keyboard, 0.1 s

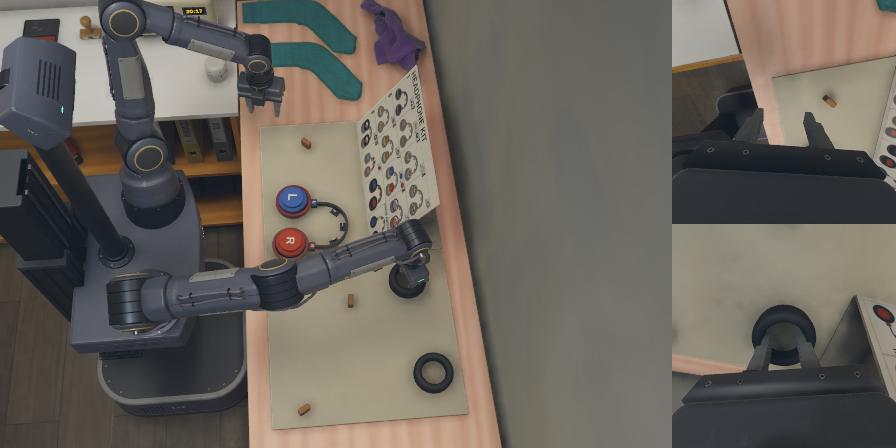R 191 1650 679, 6 100 2, -40 0 92, 35. L -173 1563 1108, 0 100 0, 98 0 -18, 58. Base. Camera 1706, 1 90 45, 100 -1 0

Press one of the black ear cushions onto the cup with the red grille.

R> a19 r3 w2 z3
